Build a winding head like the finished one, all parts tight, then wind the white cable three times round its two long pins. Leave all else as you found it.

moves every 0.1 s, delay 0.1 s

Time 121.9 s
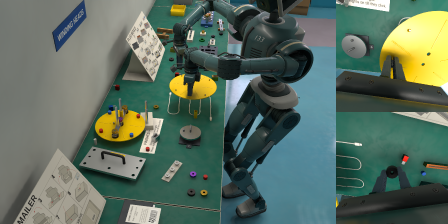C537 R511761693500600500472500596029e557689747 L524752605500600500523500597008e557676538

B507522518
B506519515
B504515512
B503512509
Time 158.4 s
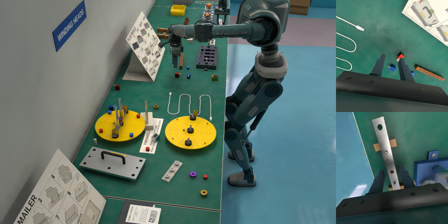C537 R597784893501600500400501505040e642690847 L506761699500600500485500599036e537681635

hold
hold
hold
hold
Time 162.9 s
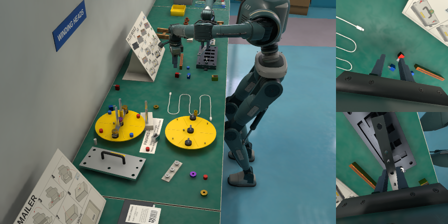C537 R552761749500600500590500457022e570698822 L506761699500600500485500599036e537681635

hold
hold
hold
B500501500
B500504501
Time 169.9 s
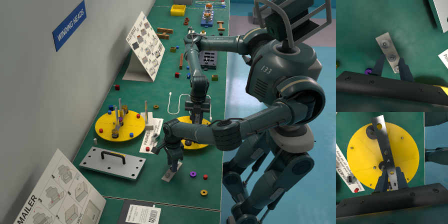C537 R529764568500600500599500483022e527700642 L501783516500600500460500592036e544693465

L500500500
hold
hold
L500498499500497500500
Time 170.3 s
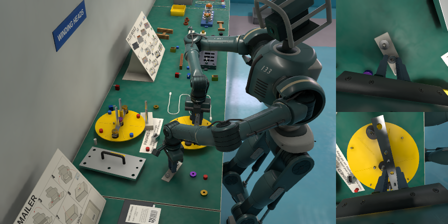C537 R529764568500600500599500483022e527700643 L501784516500600500460500592022e544694465

L501492496500485500500
L501484492500471500500e503487493
L502478490500462500500
L503477490500458500500
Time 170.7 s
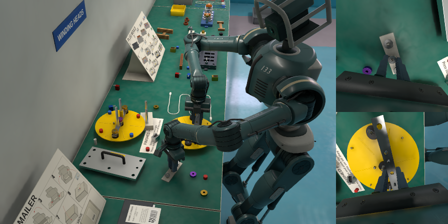C537 R529764568500600500599500483022e527700643 L502781515500600500442500582022e545692463

L503477489500457500500
L502477489500457500500
L502476489500457500500
L502477490500458500500
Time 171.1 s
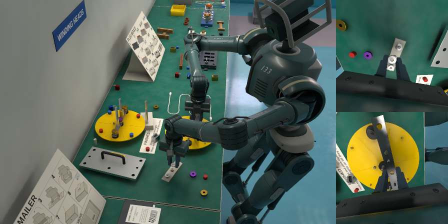C537 R529764568500600500599500483022e527700643 L503771510500600500406500534022e548686458

L502478490500460500500e507486492
L502482491500466500500e506487494
L502489495500479500500e504492496
L501496498e501498499
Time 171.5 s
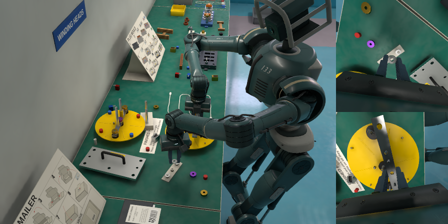C537 R529764569500600500599500483022e527700643 L503762506500600500403500474022e552680454

Le500500500
L500500500500500500500
L500500500
hold
hold
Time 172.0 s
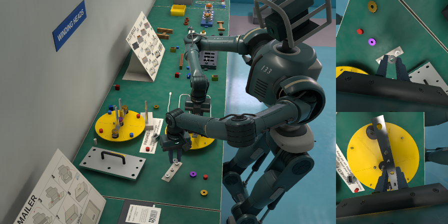C537 R529764568500600500599500483022e527699643 L504761506500600500404500472022e552680454

hold
R500499501
hold
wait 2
R490502502
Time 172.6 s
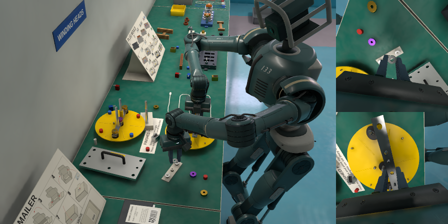C537 R529764569500600500599500483022e527699643 L504761506500600500404500472022e552680454

R481506504
R482508504500500501500
R489508502
R495507501
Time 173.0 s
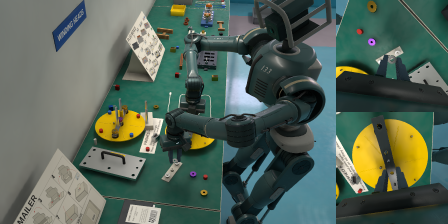C537 R523767570499600500599500484022e528700644 L504761506500600500404500472022e552680454

R499507500
R500507500
R500506500
R500504500
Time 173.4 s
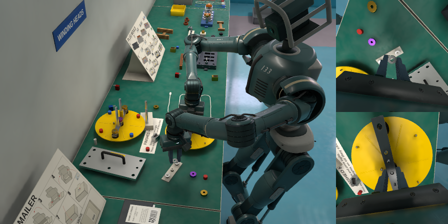C537 R522770570499600500599501484022e528702644 L504761506500600500404500472022e552680454

hold
hold
hold
R500507500
R500515500500500500514
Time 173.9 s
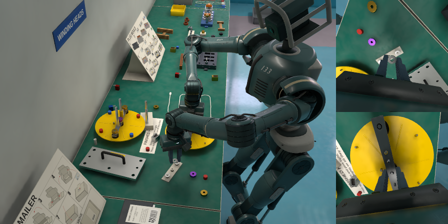C537 R522771570499600500599501484022e528703643 L504761506500600500404500472022e552680454

R500513500
hold
hold
R501498500
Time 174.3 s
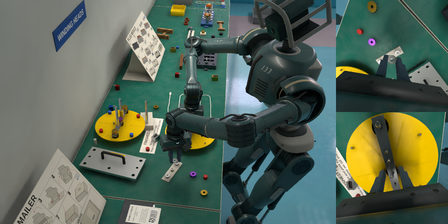C537 R522775570499600500599501484036e528704643 L504761506500600500404500472022e552680454

R501484500
R498471503500501500500 L501500503
R490470514500505500500 L505501514500504500500
R481479527500510499500 L510501527500509500500
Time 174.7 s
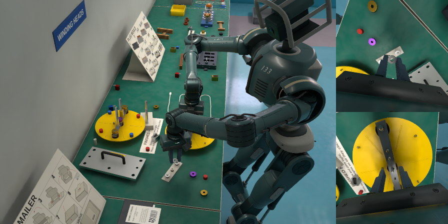C537 R521766572499600500598501481036e528700646 L504761508500600500404500474022e551680455

R475489538500513499500 L514502538500512500500
R472495542500515500500 L516502545500514500500
R471498543500516500500 L517503547500515500500
R470499542500516500500e516493525 L516502546500515500500e484497530
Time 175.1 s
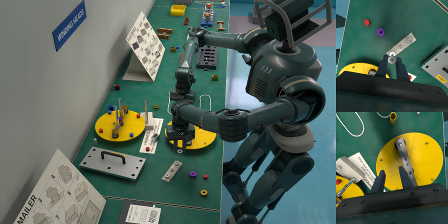C537 R512763587500600500593500464036e533698656 L510762523500600500401500490022e547680461

R471499542500516500500 L516502545500514500500e485498531
R471498541500515500500 L516502543500514500500
R475499537500514500500 L514502537501512500500
R480500530500511500500 L509501527501508500500
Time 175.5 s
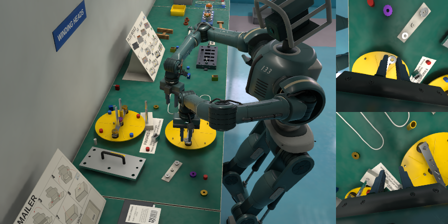C537 R499762606500600500581499442036e541695666 L517763543500600500401500512022e540680476

R488500517500506501500 L505501514501504500500
L502501505500502500500
R500500500501500500500
hold
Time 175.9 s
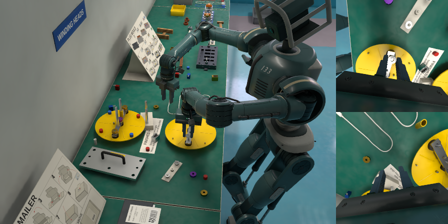C537 R495762611500600499578500438036e542695668 L519764546500600500401500517022e539681479

hold
L502505506
L503510511
L503511509
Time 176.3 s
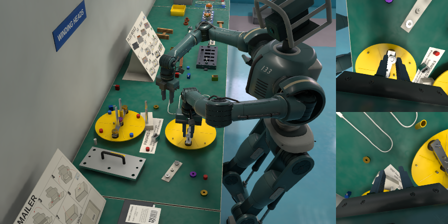C537 R496762611500600500578500438036e542695668 L520766549500600500401500516022e538682481

L501508502
L501507497
L500506497
L500505499
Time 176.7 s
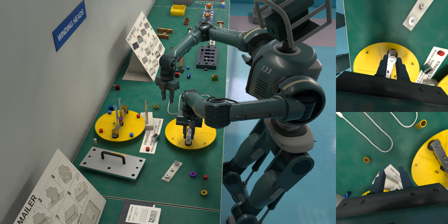C537 R496762610500600500578500438036e542695668 L520769549500600500401500516022e538684482

L500505500
hold
hold
hold
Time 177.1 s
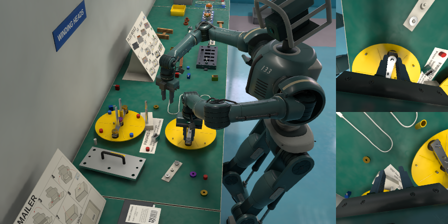C537 R496762611500600500578500438036e542695668 L520770549500600500401500516022e538685482

L500505500
L500510500500500500514
L500509500
hold
hold
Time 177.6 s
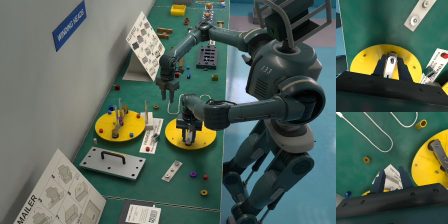C537 R496762611500600500578500438036e542695668 L520773549500600500401500516035e537687482

L500497500
L499482499500499500500
R500500498 L497468494500497500500
R502500484500498500500 L491471477500491500500
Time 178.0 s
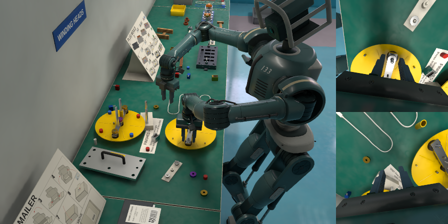C537 R496762611500600500578500438036e542695668 L520770548500600500401500516036e538685482

R505500467500495500500 L483485458500485499500e513489466
R506501454500493500500 L478494447500482499500e516494462
R507501449500493500500 L478498446500481500500e516495467
R507501448500493500500 L479498447500481500500
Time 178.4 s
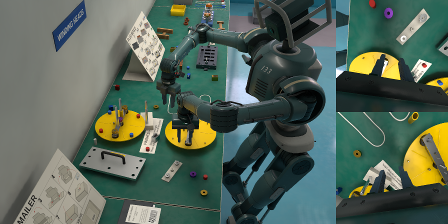C537 R497762596500600500582500443036e534696658 L513762531500600500400500495036e544679466

R508500447500492500500 L478498447500480500500
R507500448500492500500 L479499447500480500500
R507501447500492500500 L478499447499481500500
R507501447500492500500 L478499446499481500500
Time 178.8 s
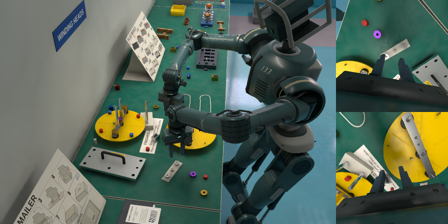C537 R500762574500600500588500453036e526698641 L503761509500600501406500466036e551680455

R507501447500492501500e488500454 L478499447499481500500
R507500447499493501500e491499454 L479498447500481500500
R507500447499493500500 L478498447500481500500
R507501447500492500500 L478498446500480500500
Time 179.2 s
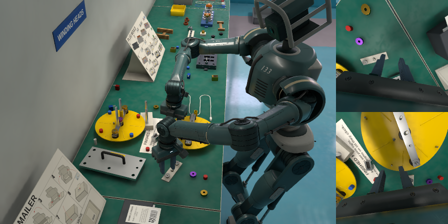C537 R503763552500600500593500463036e522699621 L494760487500600501419501442036e555682449

R507504447500492500500 L478498448499481500500
R507510450499493500500 L481498454499483500500
R506517456499494500500 L485499462499486500500
R504525472500496501500 L491499477499491501500
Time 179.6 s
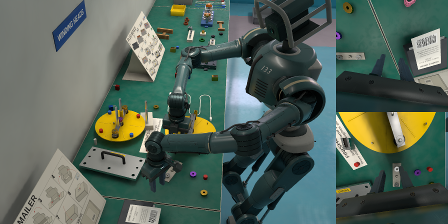C537 R506766530501600500596499473036e524701600 L485760467501600500437501423036e555684449

R501527489500498501500 L497500492
R500519499
hold
hold
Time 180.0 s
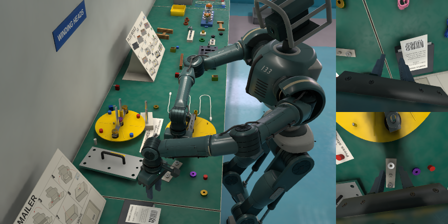C537 R507774526500600501597500476036e525705596 L484760463500600500441500419036e555685449

hold
R498510500
R496521499
R497526499
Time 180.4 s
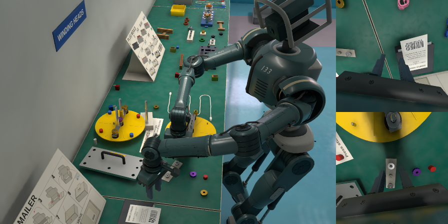C537 R506776526500600500597500476036e525706596 L484760463500600500441500420036e555684449

R499522500
R500513500
hold
hold
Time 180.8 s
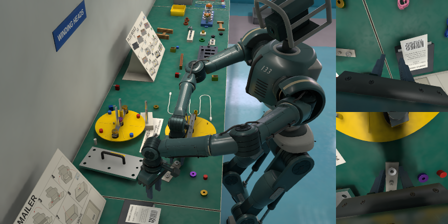C537 R505785525500600500597500476036e527710594 L484760463500600500441500420036e555684449

R500500500500500500464
hold
hold
hold
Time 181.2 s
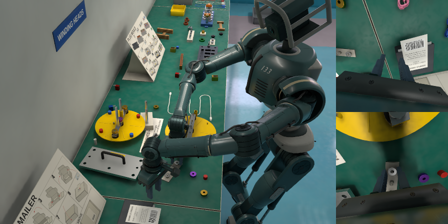C537 R505785525500600500597500476022e527710594 L484760463500600500441500420036e555684449

hold
hold
R501497500
R501482500
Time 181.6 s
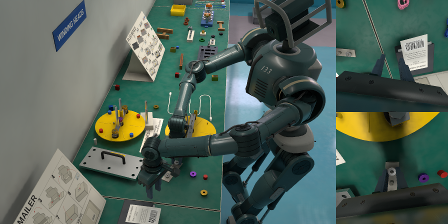C537 R506784525500600500597500476020e527710594 L484760463500600500441500420036e555684449

R501466502 L501500503500501500500
R506455508 L504501518500506500500
R514455516500499500500 L508502535500512500500e498494503
R525467527 L512503549501517500500e495492506
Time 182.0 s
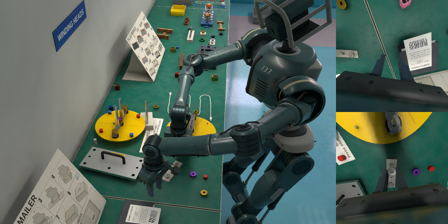C537 R508768528499600500597501476020e524702601 L486760470500600500434500425036e555683450

R533482536 L514503555501519500500e493495508
R537494541501499499500 L514504557500519500500e490497512
R536499542501498499500 L514506556500519500500
R534502545501498499500 L514511555500518500500
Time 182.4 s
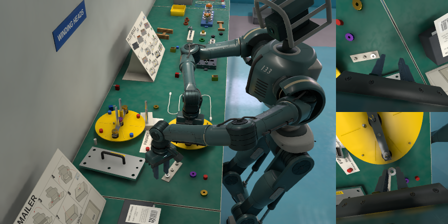C537 R523763544499600500598501478020e522699618 L492762493500600500416500446036e551682454

R530502547500498499500 L513518550500516500500
R522502551500498499500 L508527532501511499500
R513502554 L503530513
R503503555501498499500 L501521502500501500500
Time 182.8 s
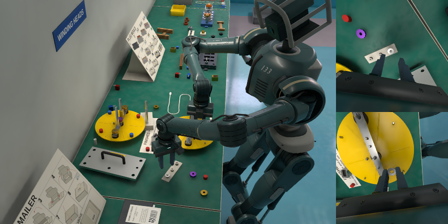C537 R532763562499600499598501480020e524699633 L495770507500600500408500460036e547685460

R495502554 L500508500
R489501555500498500500
R488501552 L500500499
R489501545500499500500
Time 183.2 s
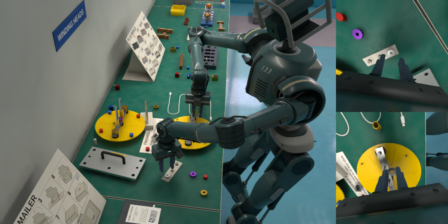C537 R529764587499600499599500483020e537697661 L495774507500600500408500460036e546688461

R492501534
R495501519e512494515
hold
R499500500
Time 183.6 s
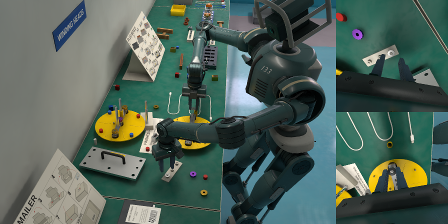C537 R527764597500600499599500484020e543695669 L495774507500600500408500460036e546688461

hold
R500501499 L500502500
R499505493 L501511501
R498509488501499500500 L503521501501500500500
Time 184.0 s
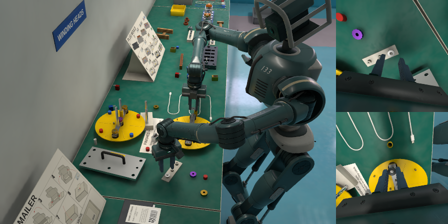C537 R527765596500600500599500484020e542695668 L496776507500600500408500460036e546689461

R498509491 L502525501
R500508498 L500521500
R501507503 L500512501
R501506503 L500504500500500500464
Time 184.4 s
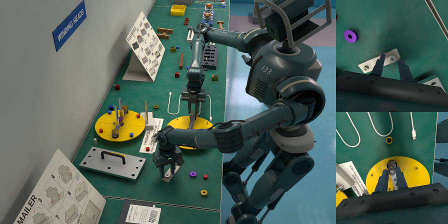C537 R526768594500600501599500484020e540697665 L496784507500600501408500460036e546693462

R501505501 L500500500
R500505500
hold
hold
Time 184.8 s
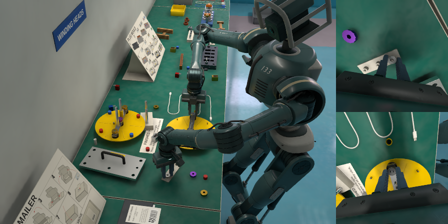C537 R526770594500600501599500484020e540698665 L496784507500600501408500460022e546694463

R500500499
hold
hold
L500497500
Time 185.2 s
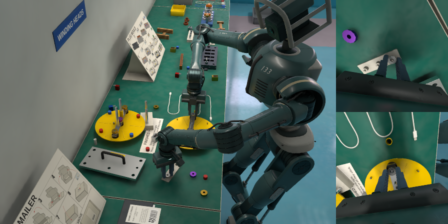C537 R526770594500600500599500484020e540698665 L496784507500600501408500460022e546694463

L500482500e501487497
L501465501e503478494
L505454507500503500500e504471494
L512453516500506500500e503472497
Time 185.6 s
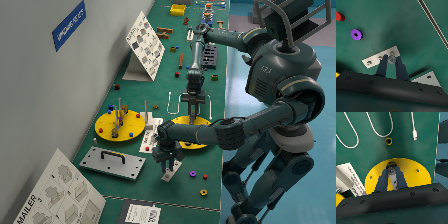C537 R526770594500600500599500484020e540697665 L497772508500600501408500462022e547686460

L521467528500510500500
L527480537500513500500
L529491538500513499500
L525496533500511500500
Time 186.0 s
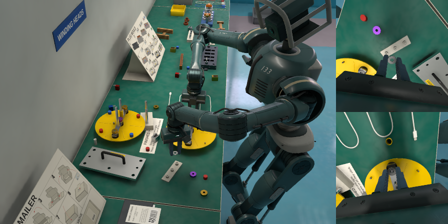C537 R526770594500600500599500484020e540698665 L506762520500600500403500475022e547680461

L515499520500507500500
hold
hold
hold
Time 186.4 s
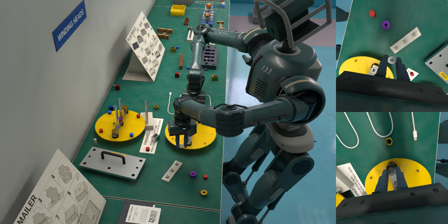C537 R526770594500600501599500484020e540698665 L511761527500600500401500483022e545679465

L500500500
R500501500
R500505500
R500510500500500500516
R500508500
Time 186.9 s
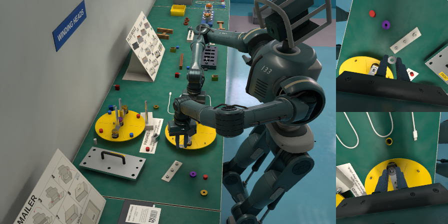C537 R526772594500600500599500484020e540699665 L511761527500600500401500483022e545679465

hold
hold
R500497501
R499483501500499500500
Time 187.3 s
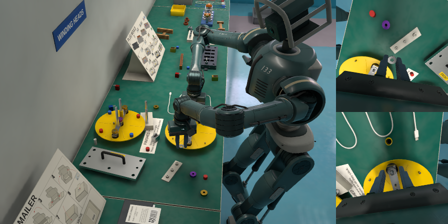C537 R526773594500600500599500484036e540699665 L511761527500600500401500483022e545679465

R495469504500496500505 L501500502
R480473514500482500500 L504500514500503500500
R465487527500468500500 L508501528500507500500
R456497534499461500500 L511501540500509500500
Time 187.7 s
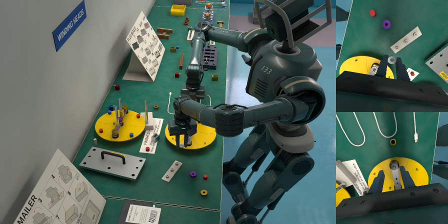C537 R523764596499600501600501495041e541695667 L512761528500600500401500484022e544679466

R455499534499459500500e509492510 L512501545500510500500
R455499534500458500500 L513501546500511500500
R455500534500458500500 L513501546500511500500
R455501534500458501500 L513501546500511500500e491500538
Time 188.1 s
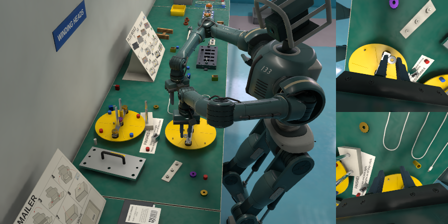C537 R502763613500600500583500556041e545692671 L517762548500600500400500501022e538681483

R456502534499459501500 L513501544500510500500
R457508533500460501500 L510501537501508500500
R461516530500463501500 L508501528501506500500
R475525518500476501500 L504501514
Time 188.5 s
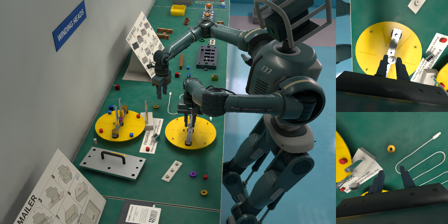C537 R485766627500600500539500592041e543694669 L522762565500600500401500514022e535681497

R489528507500489501500 L501500505500501500500
R499521501
hold
R500501499
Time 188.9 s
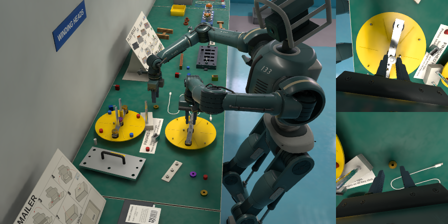C537 R480775630500600500524500597041e541697667 L523762568500600500401500516022e535682498

hold
R500502499 L500501501
R500513500 L501506506
R501525501501500500500 L501511511
